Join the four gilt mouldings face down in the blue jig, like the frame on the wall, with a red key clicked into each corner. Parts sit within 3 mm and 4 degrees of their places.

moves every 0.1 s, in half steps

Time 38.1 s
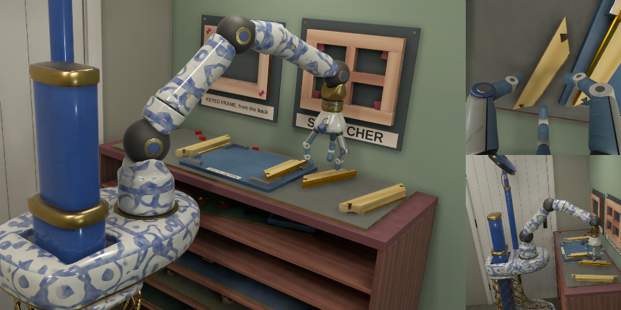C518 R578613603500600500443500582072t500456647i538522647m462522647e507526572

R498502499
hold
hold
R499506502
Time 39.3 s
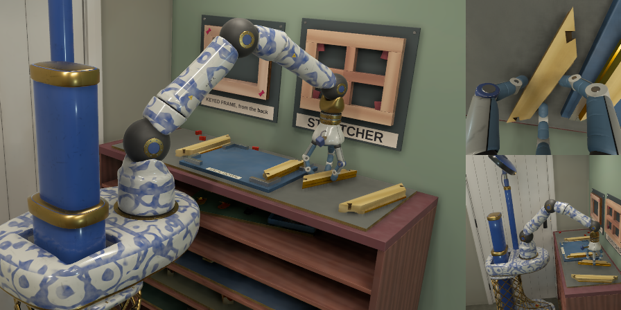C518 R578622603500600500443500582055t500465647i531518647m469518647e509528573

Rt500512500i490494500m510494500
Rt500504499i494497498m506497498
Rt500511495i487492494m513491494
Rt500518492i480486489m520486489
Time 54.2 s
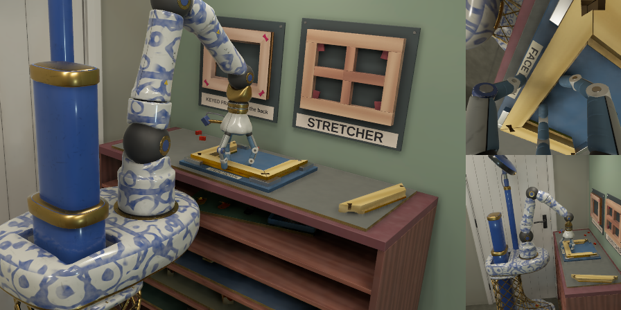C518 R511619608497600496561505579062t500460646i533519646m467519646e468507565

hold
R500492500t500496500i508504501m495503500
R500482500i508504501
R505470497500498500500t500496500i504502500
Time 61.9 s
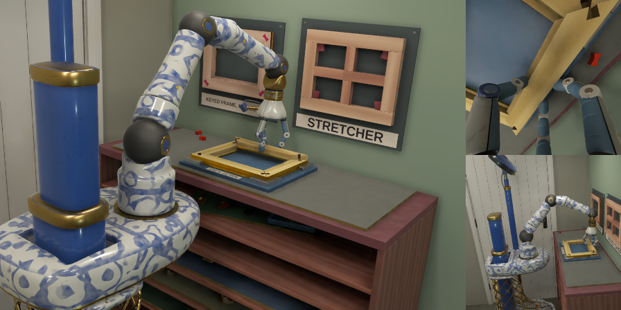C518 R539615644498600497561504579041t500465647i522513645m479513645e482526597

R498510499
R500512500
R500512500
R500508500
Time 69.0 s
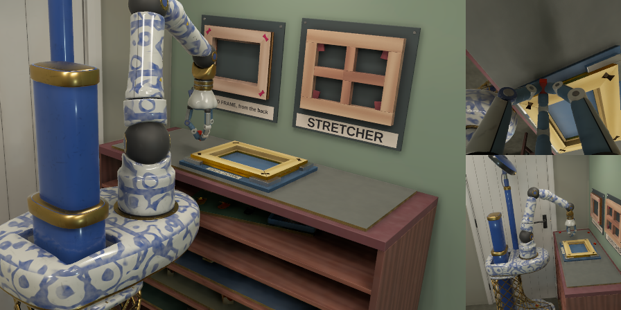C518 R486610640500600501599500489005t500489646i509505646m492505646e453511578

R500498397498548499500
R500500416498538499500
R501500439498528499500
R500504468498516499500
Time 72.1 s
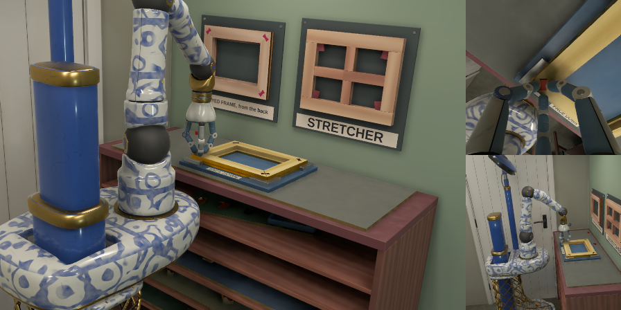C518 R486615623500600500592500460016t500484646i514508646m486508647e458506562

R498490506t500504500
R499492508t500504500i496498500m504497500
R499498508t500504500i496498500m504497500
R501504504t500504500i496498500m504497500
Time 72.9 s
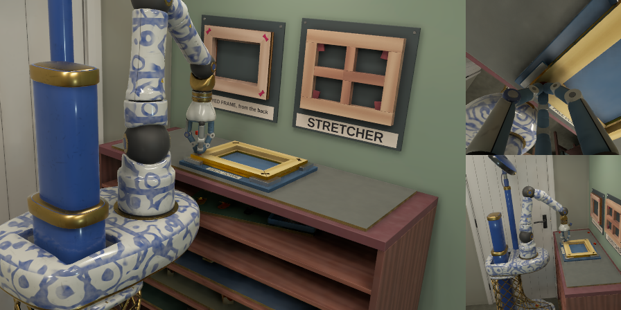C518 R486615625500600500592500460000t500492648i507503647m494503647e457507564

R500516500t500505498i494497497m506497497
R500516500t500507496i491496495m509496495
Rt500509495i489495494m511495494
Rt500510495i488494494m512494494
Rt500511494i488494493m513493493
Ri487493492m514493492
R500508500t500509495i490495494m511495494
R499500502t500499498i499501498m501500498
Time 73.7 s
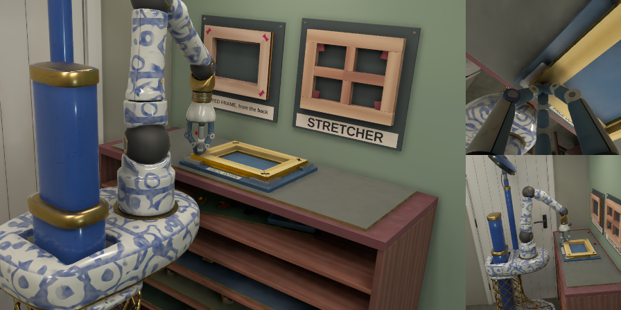C518 R486616625500600500592500461000t500492647i506502646m494503646e457507565

R497486503t500490499i509506500m490506500
R494470504t500487500i512508500m488508500
R479466514500502500500m489507501
R454472533500504500500
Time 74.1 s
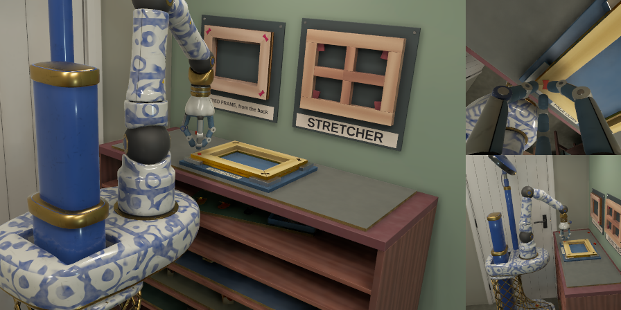C518 R484611626500600500592500460021t500481646i516509646m485509646e457506562

R429484551500504500500
R413494560500506500500
R408500565500506500500e452512545
R406500564500506500500
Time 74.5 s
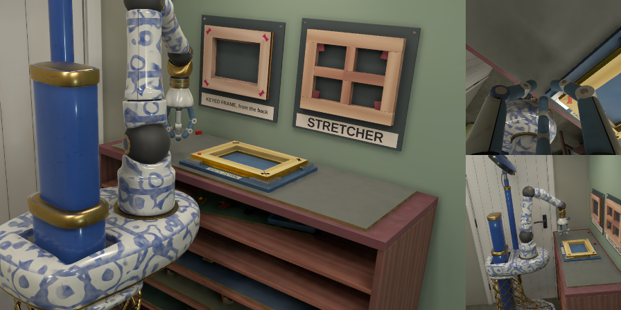C518 R466608639500600499590499456026t500479647i518511646m482511647e450508569

R404500564502506501500
R405500566502506501500
R408502565501506503500
R405502566501506503500
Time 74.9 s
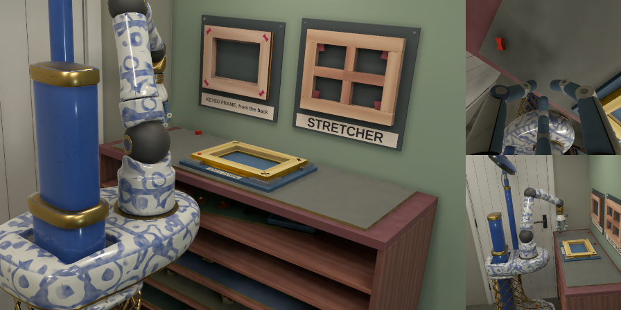C518 R444608654501600499588499452026t500479647i518511646m482511647e439513580

R411504562502506501500
R419510556502506501500
R440520542501506503500
R469530526
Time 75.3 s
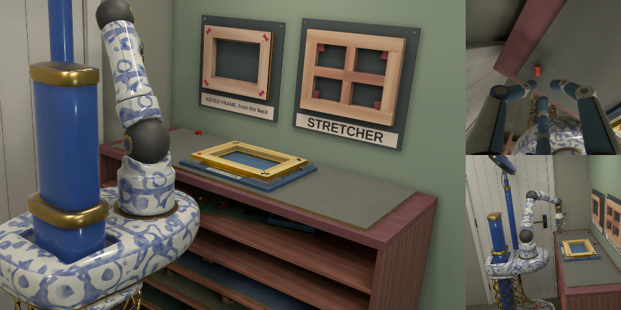C518 R427611666501600499586499448026t500479647i518511646m482511647e430521589

R487528513
R497520503
R500512500
hold
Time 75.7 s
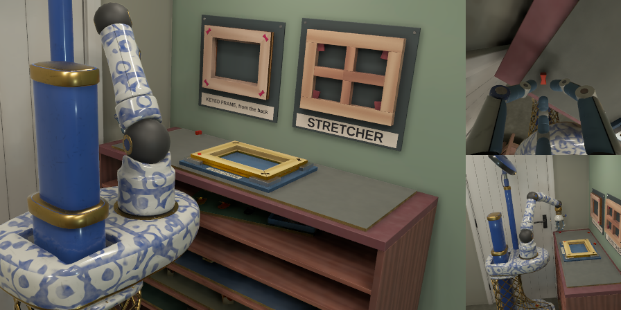C518 R425616667500600500585500448026t500479647i518511646m482511647e428523592

hold
hold
R503506499
R500514500t500503500i498499500m502498500e491508503
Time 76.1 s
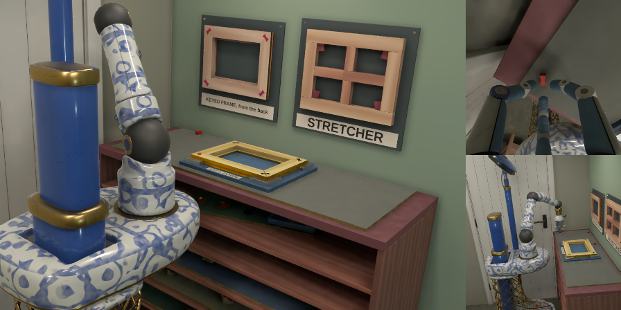C518 R425617667500600500585500448026t500479647i518511646m482511647e428523592

R500522500t500503499i498499499m503498499
R500526500t500506498i493496497m508496497
R500522500t500504500i497498500m504498500
R500518500t500503501i498499501m503498501
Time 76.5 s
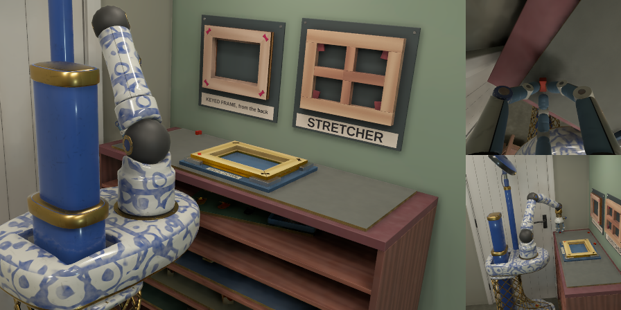C518 R425622667500600500585500448015t500484646i514508645m487507646e426525593

R500512500t500502501i499499502m501499501
Rt500504500i498498501m503498500
Rt500505500i496498500m504498500
Rt500505500i496498500m504498500
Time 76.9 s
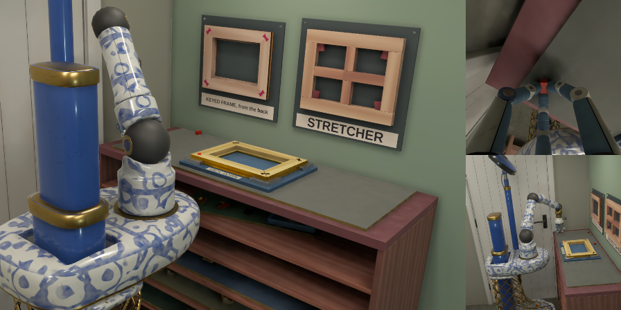C518 R425623667500600500585500448010t500488647i512507647m490506647e426526594

Rt500502500i495498500m504498500
Rt500502499i496498498m503498498
Rt500506496i492495494m508495494
R500492500t500511494i487492491m513492491
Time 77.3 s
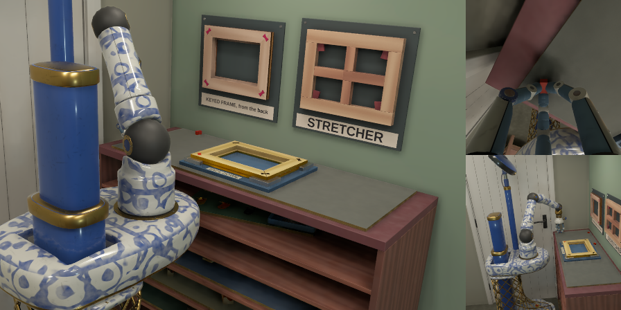C518 R425623667500600500585500448006t500489646i511506646m491505646e426526594

R501482498
R501468498t500507497i492496496m508495496
R503456499
R521452494500498500500
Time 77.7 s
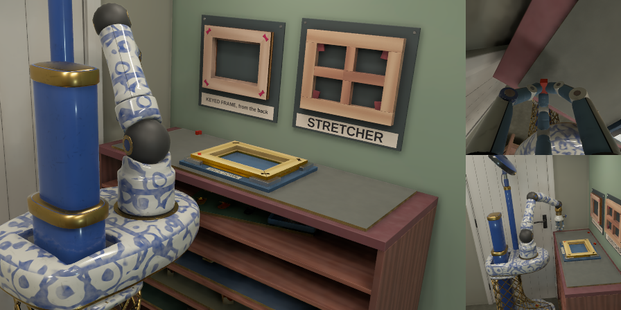C518 R426615667500600500586500448006t500490646i510506646m491505646e428524591

R542456486i492495496m508494495
R573470475500498500500
R596486468498496499500
R608496465498496499500
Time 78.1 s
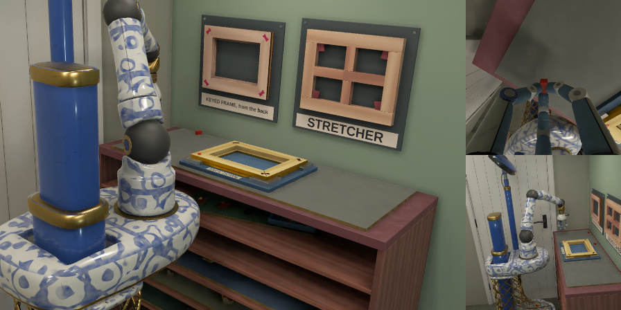C518 R443610661500600500587500450006t500490646i511506646m491505646e435518586

R610498464
R611498462500496500500t500508496i491494495m509494495
R611500462t500509495i489493493m511493493
R608500463499496497500t500508496i491494495m509494495
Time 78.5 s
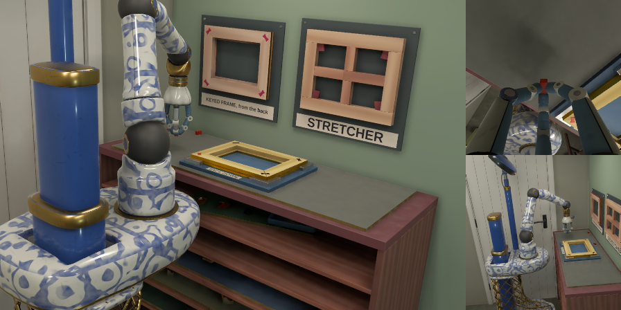C518 R468610653499600500588501452006t500490646i510506646m491505646e446513582

R608500463499496497500t500509495i489494493m510493493
R610500464t500508496i491495495m509493495
R612498465500496500500t500506497i492495496m507494496e527500507
R613500463
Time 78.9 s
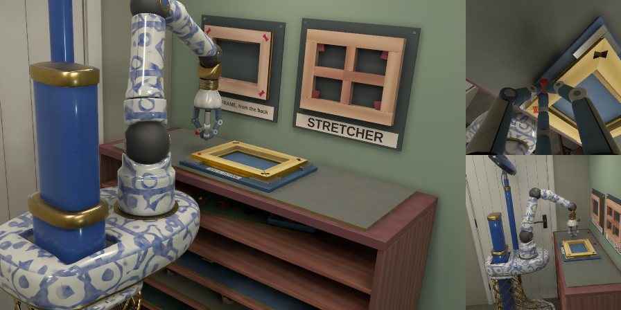C518 R493610645499600500589501455006t500490646i510506646m491505646e453512582

R610500464499496497500t500507496i492495495m509494494
R610500464499496497500
R610500464m508494495
R608500463500496500500i492495496
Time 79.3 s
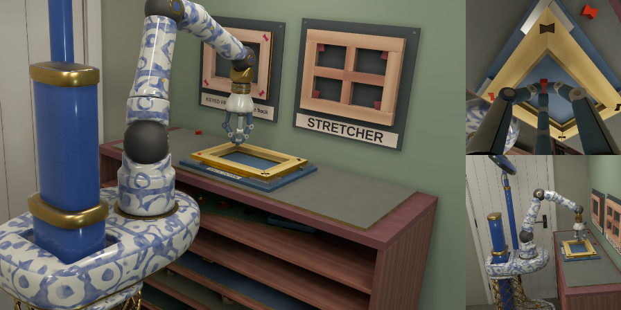C518 R517610636499600500590500457006t500489646i510506646m491505646e461514586

R610498464
R611500462501496498500
R611500462
R610500464499496497500t500508496i491494495m508494495
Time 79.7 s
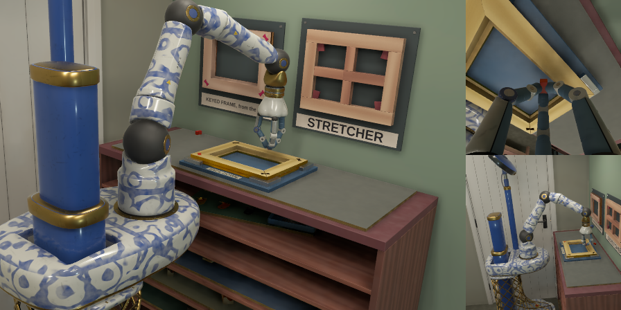C518 R542610628499600500592500460006t500489646i511506646m491505646e473519590

R608500465t500507497i492495496m507494496
R591500471500498500500t500508496i491495495m508494495
R571500475t500509495i490494494m510493494
R540504486501498498500t500508496i491495495m509494495
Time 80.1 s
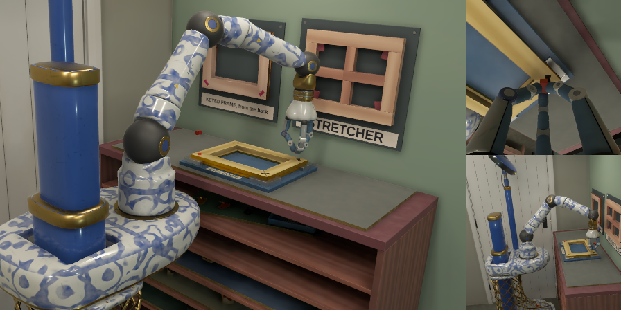C518 R560610621499600499592501462006t500490646i510506646m491505646e487525594

R516506495t500507497i493495496m507494496
hold
hold
hold
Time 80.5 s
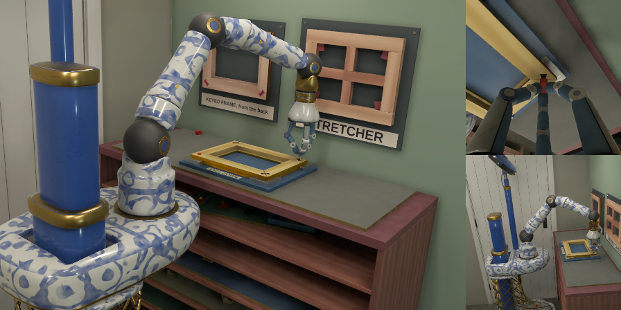C518 R561610621500600499593500462006t500489646i510505646m491505646e488526594

R500504500
R499508502500502500500
R499512502
R500514500500502500500
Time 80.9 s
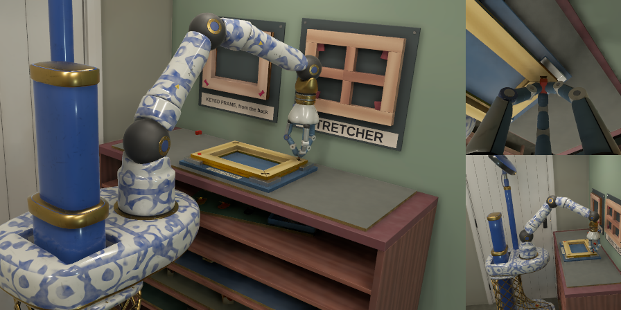C518 R561613622500600499592500461006t500489646i510505646m491505646e488527594

R502512501
R500508500
R500508500
R500506500t500506497i495497497m506496497
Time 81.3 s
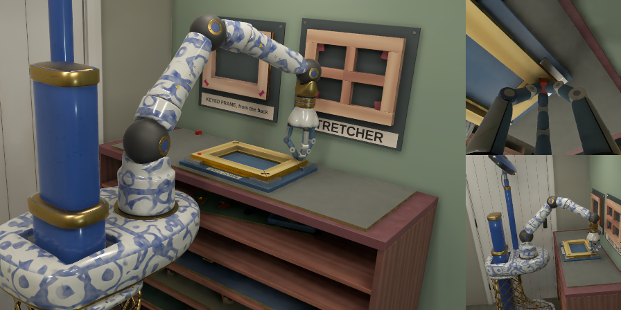C518 R562615622500600499592500461006t500489646i510505646m491505646e489527595

R500504500t500502499i498499499m502499499
Rt500499500i501500500m499500500
Rt500498500i501501500m499500500
Rt500498500i502501500m498501500
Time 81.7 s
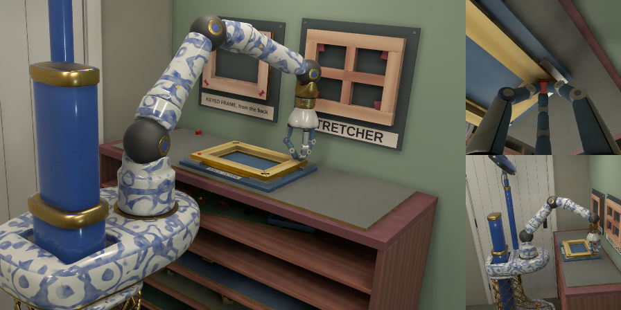C518 R562615622500600499592500461009t500487647i512506646m490505646e489527595

Rt500498500i502501500m498501500
Rt500496500i503502500m496502500
Rm496502500
Rm497502500
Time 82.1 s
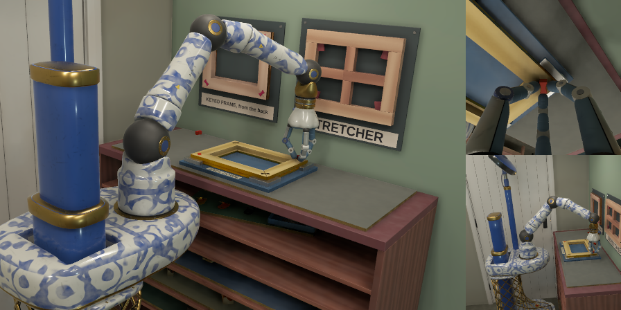C518 R562615622500600499592500461016t500484647i514508646m486507646e489527595

hold
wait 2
R500496500
R500492500
R500490500
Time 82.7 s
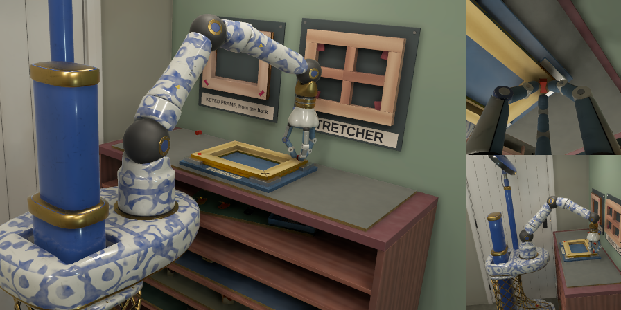C518 R562614622500600499592500461018t500483647i515508646m485508646e489527595

R500488500
R501488498
R501490498t500501500m501500500
R499496502t500505500i496498500m504498500
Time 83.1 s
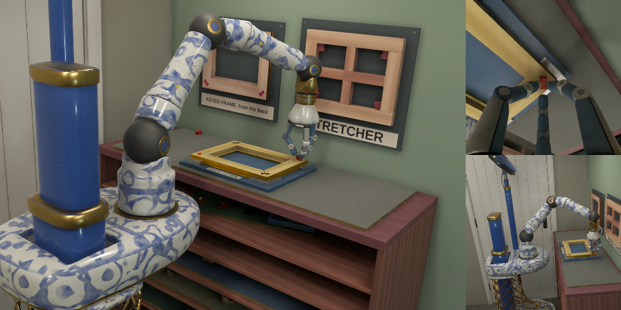C518 R562612621500600499592500461018t500483647i515508646m485508646e489526594

R500502506
R500504506t500505500m504498500
R501498504t500505500i496498500m504498500
R499494504t500505500i496498500m504498500
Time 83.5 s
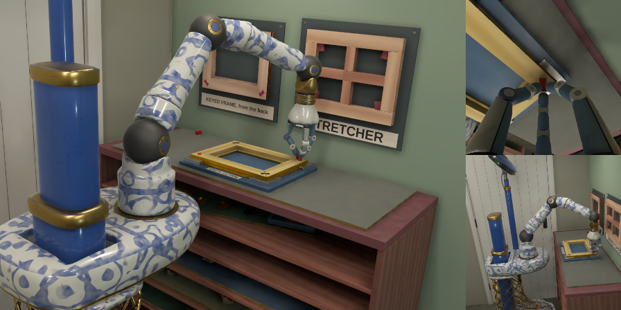C518 R562612623500600499592500461008t500489647i511506646m490506647e489527595

R499498504t500505500i496498500m504498500
R499506502t500505500i496498500m504497500
R500510500i496497500m505497500
R501510498i495497500
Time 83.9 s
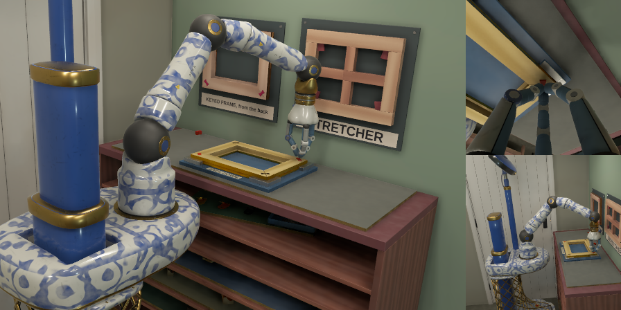C518 R561613623500600499592500461000t500493648i508505647m493505648e489527595

R500510500t500505498i495497498m506496497
R500510500t500506497i494496496m506496496
R500510500i495497496e496504507
R500510500m506496496
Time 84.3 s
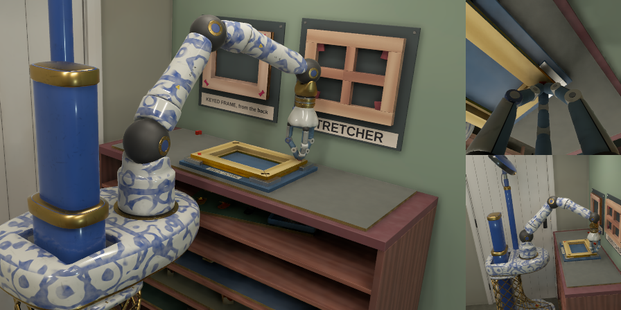C518 R562615623500600499592500461000t500494647i507504647m494504647e489528596

R500514500500500500500t500510495i489493493m511493493
R500518500t500513493i484491490m516490490
hold
hold
hold
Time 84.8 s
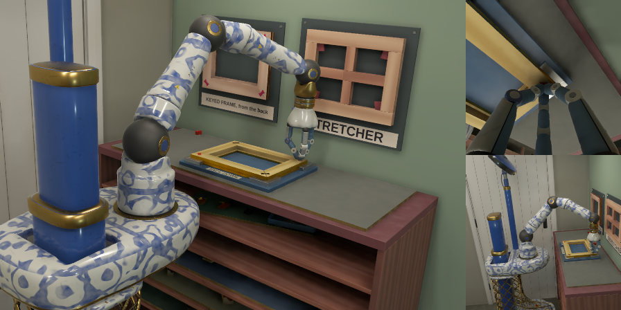C518 R561615623500600500592500461000t500495647i506504647m494504647e489528596

R501508498t500509494i488493492m512492492
R499498497t500499498i499498497m502498497
R496482499500498500500t500488499i509504499m491505499
R492466504501492498500t500486500i512507500m488507500
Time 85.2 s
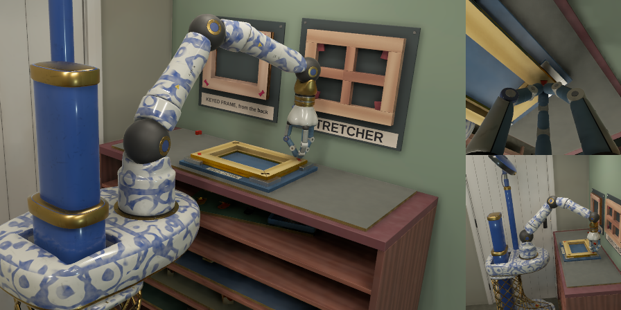C518 R561613623500600500593500462006t500488646i509505645m491505645e488527595

R485466520499478496500t500488501
R475476538498462493500m493504501
R465488550497448491500
R459496556495440488500
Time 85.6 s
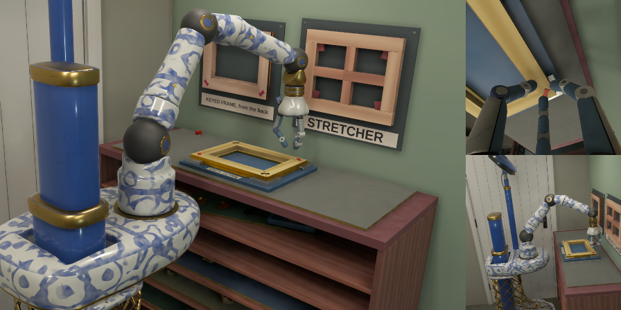C518 R555608632507600499600493494026t500479647i518511646m482511647e483524595

R455498561495436488500
R453498561493434489500
R454500559491434489500
R454500559491436489500
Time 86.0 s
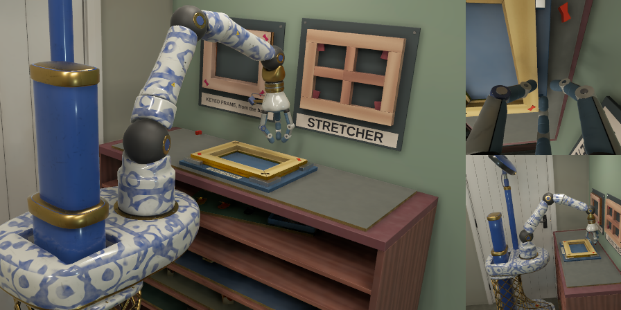C518 R545608645516599499589486543026t500479647i518511646m482511647e476523595

R454500559489436490500
R454500557487436489500
R454502557487438489500
R453502556487438489500
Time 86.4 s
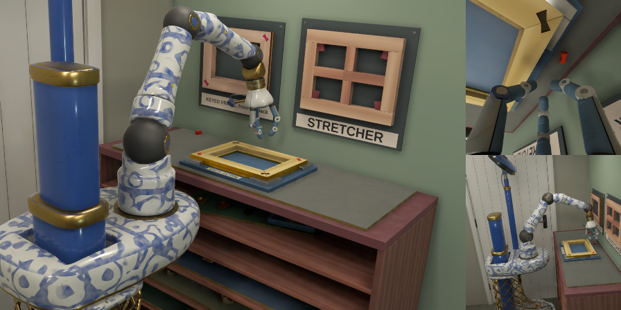C518 R535608658525597499557487581026t500479647i518511646m482511647e471523598

R458508554487444489500e474512521
R464514547486452491500
R477524533489468494500
R492532518495484496500
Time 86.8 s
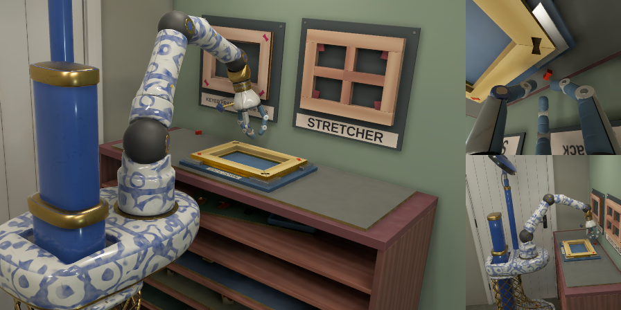C518 R529612667531595498528493596026t500479647i518511646m482511647e467527603

R502526513
R507516511502498501500
R506508506
hold
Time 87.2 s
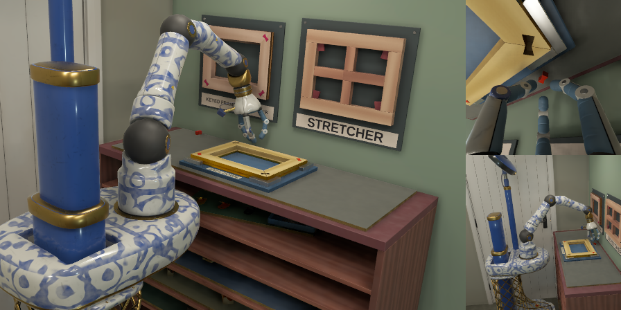C518 R530616669531595499526492596026t500479647i518511646m482511647e468529605

hold
hold
R503506499
R505514497t500503500i498499500m502498500
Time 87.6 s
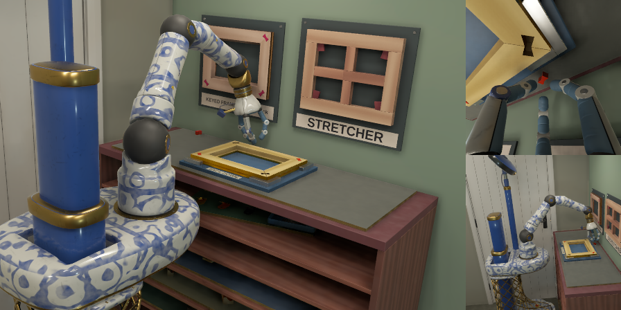C518 R530617669531595499526492596026t500479647i518511646m482511647e469529606

R507522498500502500500t500503499i497498499m503498499
R507526498t500506497i493496497m507496497
R506522500t500505500i497498500m503498500
R506516500i498499501m503499501
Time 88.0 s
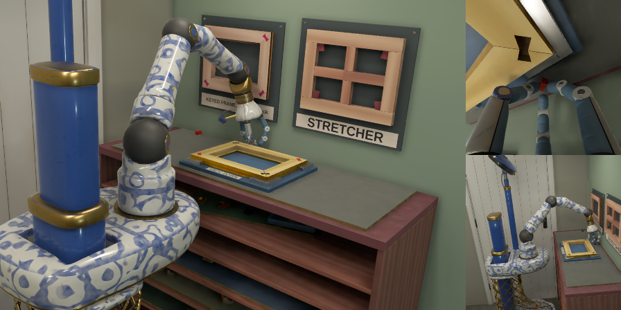C518 R531622669531595499527492596014t500485646i513508645m487508645e470531607

R504510499i499499502m501499502
R503506499t500499500i499499501m503498500
Ri502500500m502499500
Rt500504498i496497497m505497497
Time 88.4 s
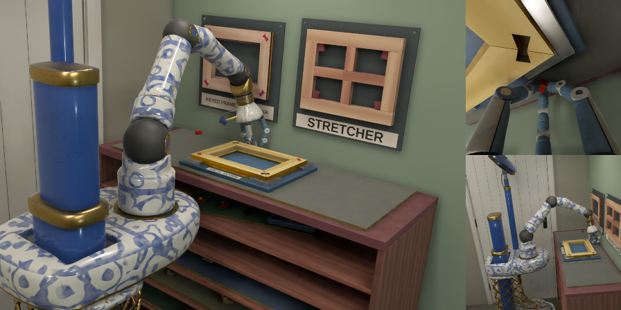C518 R532623669531595499527492596014t500485646i513508646m488507647e470532608

Rt500509497i491494495m509495495
Rt500512495i487493493m513492492
Rt500509496i491495495m509493494
R497494497m509493494
